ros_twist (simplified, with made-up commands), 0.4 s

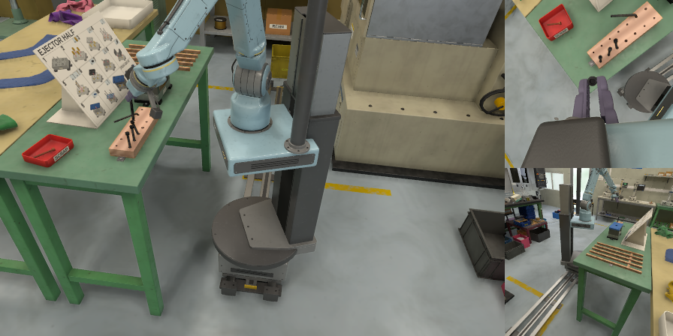R 453 167 1079, 44 -51 -74, -76 -65 -1, 11. Base. Camera 376 1150 1597, -22 -74 -63, -97 25 4

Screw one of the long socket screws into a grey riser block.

twist: {linear: {x: 0.000, y: 0.000, z: 0.000}, angular: {x: 0.00, y: 0.00, z: 0.00}}
gripper: {position: 0.000}
cmd_vel: {linear: {x: 0.000, y: 0.000}, angular: {z: -0.365}}
